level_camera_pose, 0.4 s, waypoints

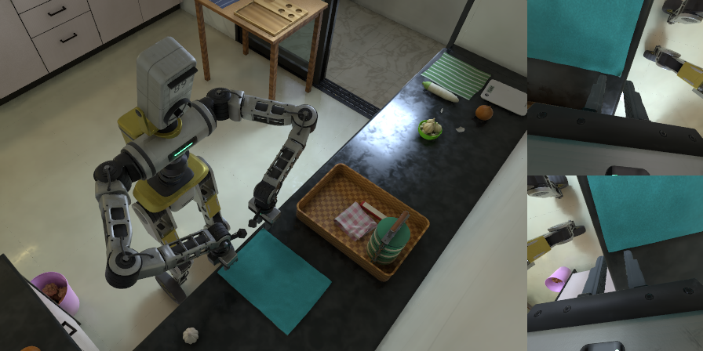R -115 1302 561, 0 100 0, 74 0 -68, 28. L 26 1303 718, 0 100 0, -75 0 66, 28. Base. Camera 1386, 2 81 58, 100 -2 0
R471826390500600500574500432028 L507826430500600500425500566028 B500500500

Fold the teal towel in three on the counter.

R472825390500600500574500433028
